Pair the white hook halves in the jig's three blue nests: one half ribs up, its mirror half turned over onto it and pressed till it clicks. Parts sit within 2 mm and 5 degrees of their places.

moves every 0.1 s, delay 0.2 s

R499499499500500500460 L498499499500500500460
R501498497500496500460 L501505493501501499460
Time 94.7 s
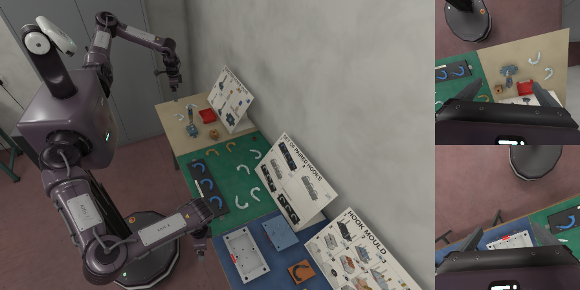C548 R486753343500600500490500599110e435655298 L441720547500600500489500599110e374618540

R505496493500490500460 L505514485501501497460
R510494487500482500500 L512519472503502494500
R514491482500475500460 L520519459506504490460
R515490479500472500460 L521511457506505490460
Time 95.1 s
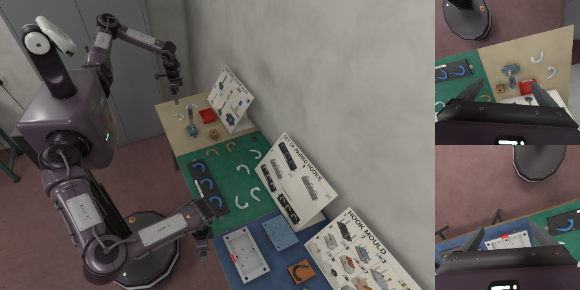C548 R488751341500600500479500598096e435654298 L444724543503600501490499600097e374621541

R515490480500473500460 L517500465504504494460
R515491481500473500466 L512494475502503498464
R516490481500471500500 L507493484e505559498
R516489480500470500500 L504493489500502501500e509528498
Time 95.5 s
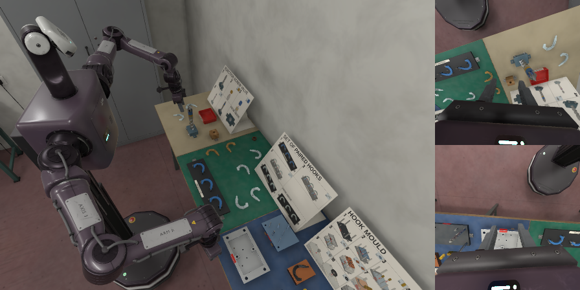C548 R495747333500600500441500581038e436652297 L453728526514599508496492600040e376635543

R516488480500470499500 L504493490e513510499
R516489479500470499500 L503495491499501501500e511502500
R516489478500470500500 L502495492499501501500e512496500
R517489479500469500500 L502495493499501502500e514495500
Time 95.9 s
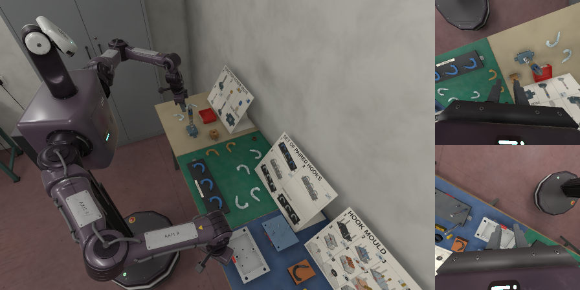C548 R503743324500600501411500546026e437649298 L456725521514599508499493600026e378650543

R517489480499469500500 L503494493e513495500
R516489480499471500500 L503495494499500501500e512494500
R514490482500473500500 L503495493499501502500e514493500
R513491484500475499500 L503493492499501502500e517492499
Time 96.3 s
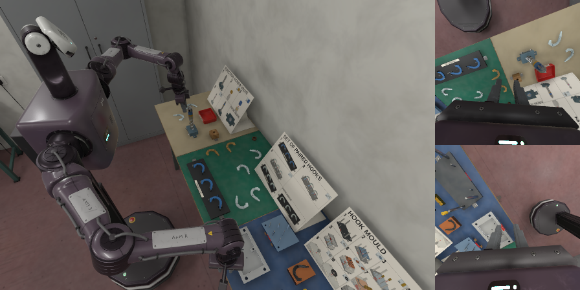C548 R511738315500600500400500501026e441646301 L457723517512599506500494600026e383647543

R510492487500480499500 L504491490499501502500e519488499
R507494489500485500500 L506491488498502503500e522487498
R504496493500490500500 L512487480497503505500e532481494
R502498497500495500500 L517484472497503506500e544476488
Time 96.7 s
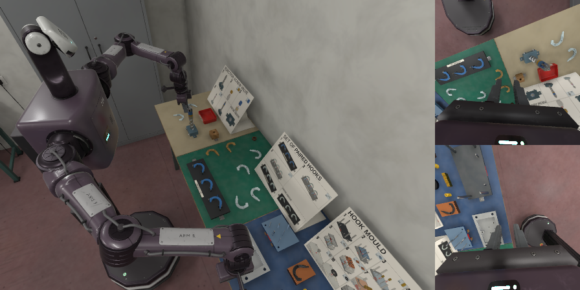C548 R517735308500600501406500467026e445644305 L460720513508600504502496600026e388643543

L520485470498503505500e544476485
R499499499 L519494472499503503500e538480484
R498499499499500499500 L513499481e525485488
R497498500 L505500491e514490492
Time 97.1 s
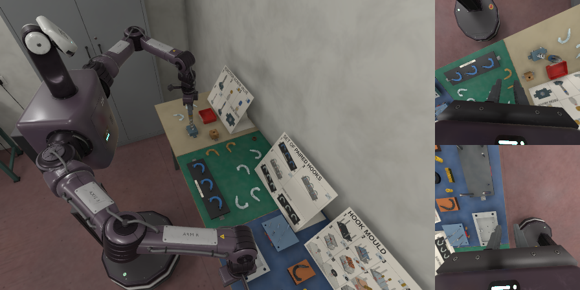C548 R518734307499600501408500460026e447643307 L468715502500600500507500600026e403633539

R496498502500500500500 L500500497
hold
L499500501500501500500
hold
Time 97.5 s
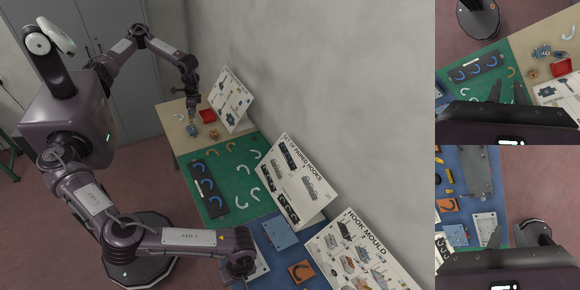C548 R518734306500600500408500460026e446643306 L471715498500600500508500600026e410629536

hold
hold
hold
R496498500 L497498500
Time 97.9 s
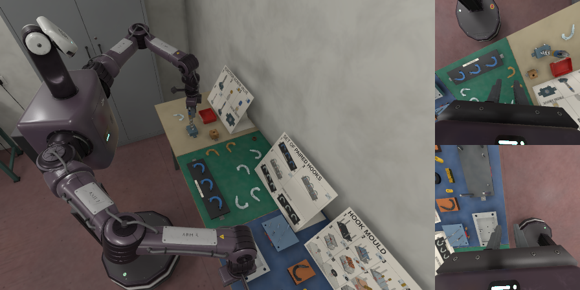C548 R518734307500600500408500460026e447643307 L471715498500600500509500600026e410629536

hold
hold
hold
hold
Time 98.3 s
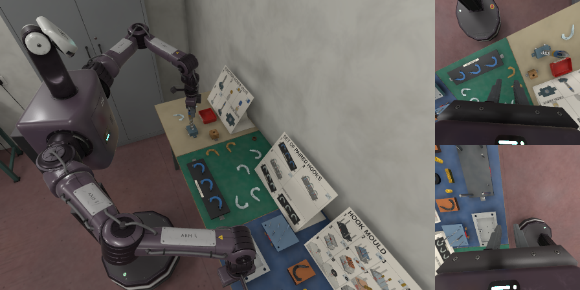C548 R517734306500600500408500460026e446643306 L471715498500600500509500600026e410629536

R498499501 B500503503
B500512509
L497500502 B501524518
B501536526
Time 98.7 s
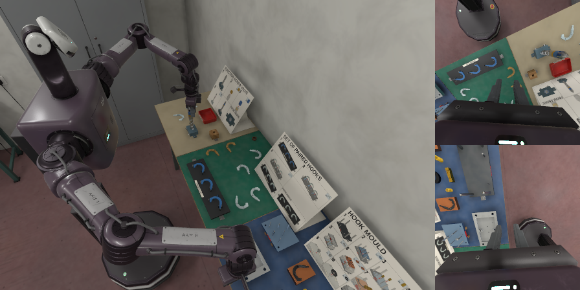C548 R518735308500600500409500460026e446643307 L470715499500600501508499600026e410629536

B501545534
B500552539
B500555542
B500556542
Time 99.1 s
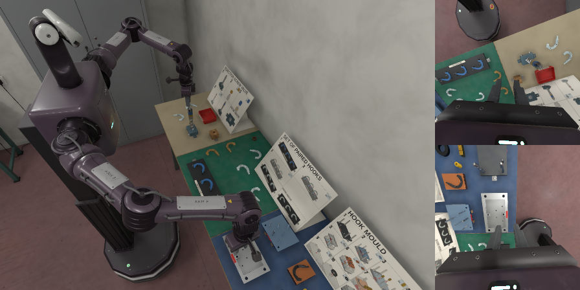C548 R525734339500600500413500452026e453643327 L460715525500600501499499600026e398629554

R497500495 B500555541
B500550537
B501543532
B501534526
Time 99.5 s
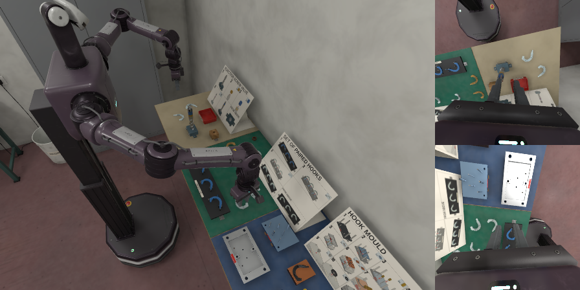C548 R529734385500600500419500441026e459643364 L441715561500600500486500599026e376629581

B501524519
B500512509
hold
hold
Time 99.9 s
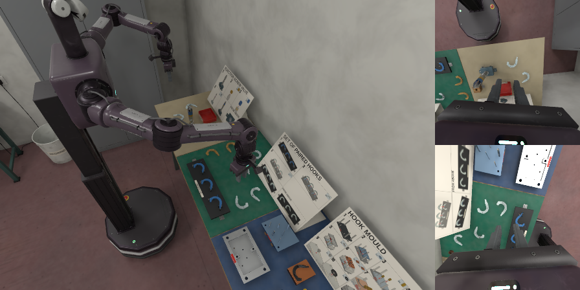C548 R529733411500600499424500435026e461643388 L428716580500600500479500598026e361629597

hold
hold
hold
hold
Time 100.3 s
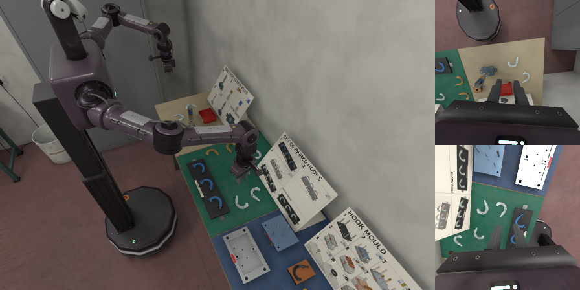C548 R529735408500600500424500435026e461643388 L429715577500600501479499598026e360629598

L498500502
hold
hold
hold
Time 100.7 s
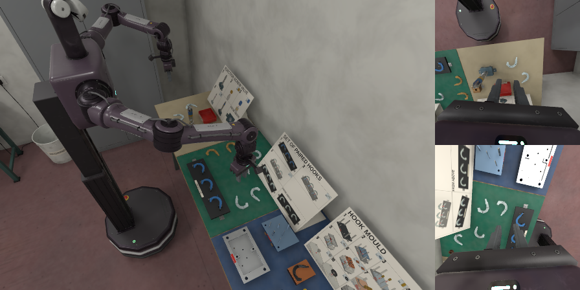C548 R529734410500600500424500435026e461643388 L429715579500600500479500598026e360629598

R498500500 L499501499
R498504501e502506505 L498505501e504505499
R498509501e502511505 L498509501e503511500
R498513501e502516505 L499513500e503515500
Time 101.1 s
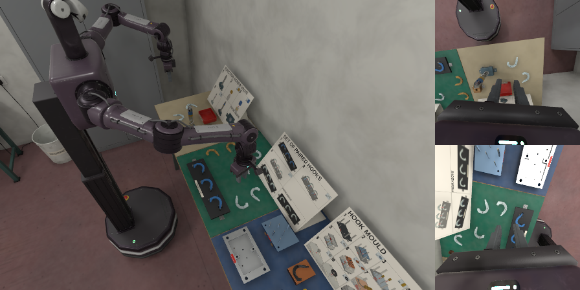C548 R529734409500600500424500435026e461643388 L429716579500600501479499598026e360629598

R499517500e502519505 L499518500e504517499
R498521499e502523505 L499522500e504521499
R498524499e502524506 L499524500e504522499
R498524500e503523506 L498524500e504522500
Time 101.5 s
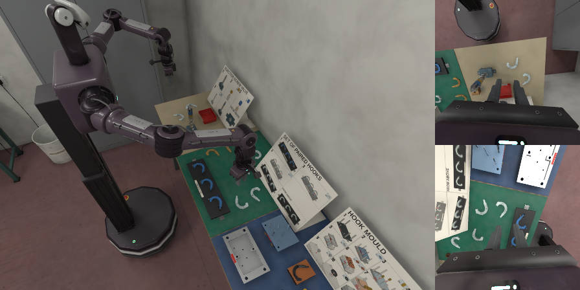C548 R529742410500600500424500435026e461650389 L429723579500600500479500598026e360635598

R499520501e503521506 L498521500e504520500
R498516500e502519505 L498517500e503518499
R498517500e502520504 L499518500e504518499
R498519499e502522504 L499520499e504520499
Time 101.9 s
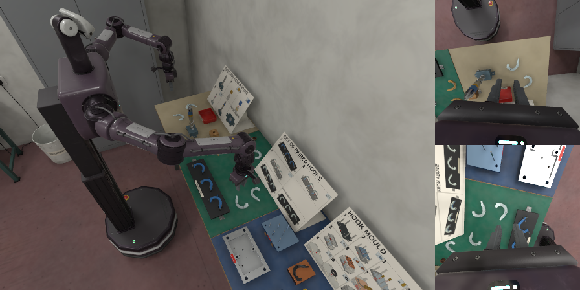C548 R529752410500600500424500435026e462659389 L429733579500600500479499598026e360645598

R498520500e502523505 L499520499e503522499
R499520500e502523505 L499520500e503522500
R499518500e502521505 L498519500e503520500
R498517500e502519505 L498518500e503518499
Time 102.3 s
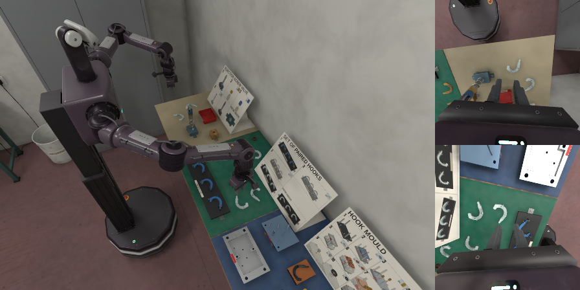C548 R529761410500600500424500435026e461668389 L429742579500600500479500598026e360654598

R498519500e502520504 L498519500e504519499
R498520500e502522504 L499520500e504521499
R498521500e502524505 L499522500e504523499
R498521500e502523505 L499521500e504521499
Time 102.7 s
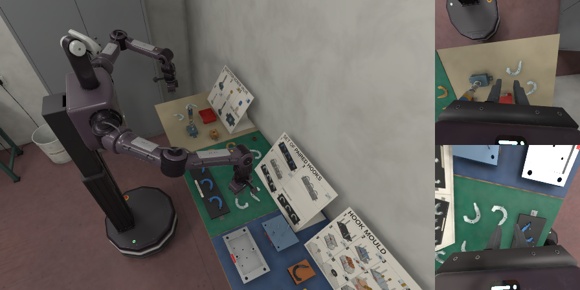C548 R529770410500600500424500435026e462677389 L429751579500600500479500598026e360663598

R499520500e502521505 L499520500e503520499
R499519500e502522504 L499520500e503521500
R498519500e502522504 L499520500e503521500
R498519499e502521504 L499519500e503520500
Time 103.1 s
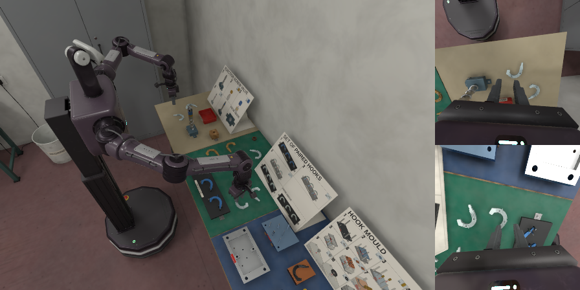C548 R529780410500600500424500435026e462687389 L429761579500600500479500598026e360672598

R498518500e502520504 L498518499e503519499
R498518500e502521504 L498519499e503520499
R499517500e502521504 L499518500e503520499
R499514500e502519504 L499514500e502518499
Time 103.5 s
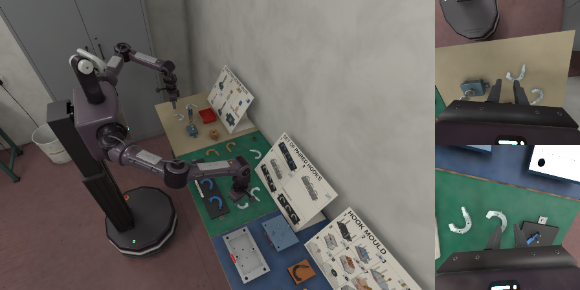C548 R529789410500600500424500435026e462696389 L429770579500600500479500598026e360681598

R498509500e502513504 L499509500e503513499
R498504500e502508504 L499504500
Re502502505
hold
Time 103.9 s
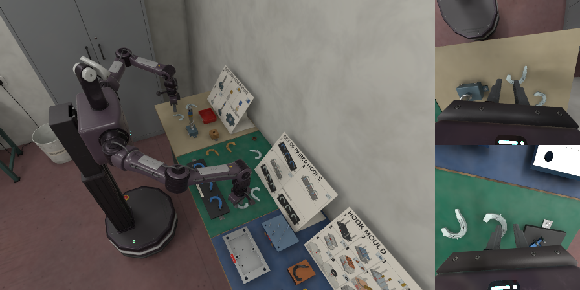C548 R529794410500600500424500435026e461703388 L429775579500600500479500598026e360689598

hold
hold
R499500500
R500503503
R501507505
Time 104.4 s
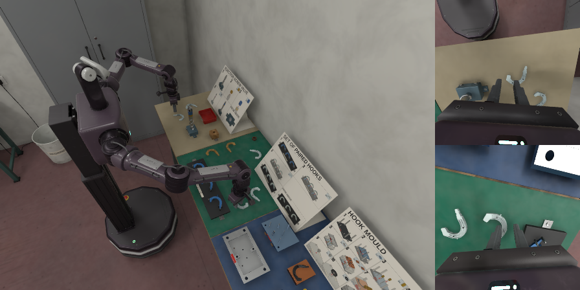C548 R529794410500600500424500435026e461703389 L429776579500600500479500598026e360689598

R501510505
R500511505
R499509503
R499507500
